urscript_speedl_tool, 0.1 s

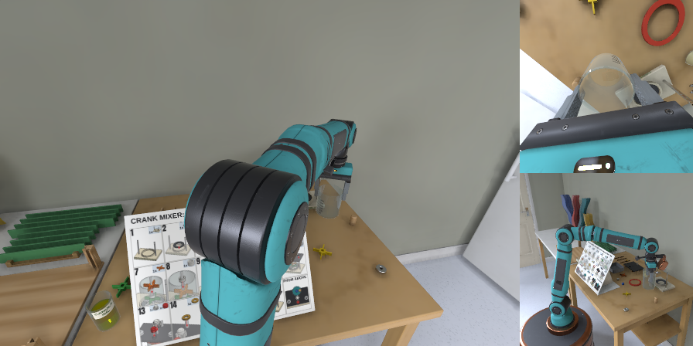R 246 456 698, 0 100 0, -96 0 28, 84. Base. Camera 1393, 0 47 88, 100 1 0

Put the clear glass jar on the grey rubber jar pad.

speedl(in_tool([-0.041, 0.032, -0.097, -0.01, 0.01, 0.09]), a=5)
rq_move(84)
set_base([0.000, 0.000, 0.00])
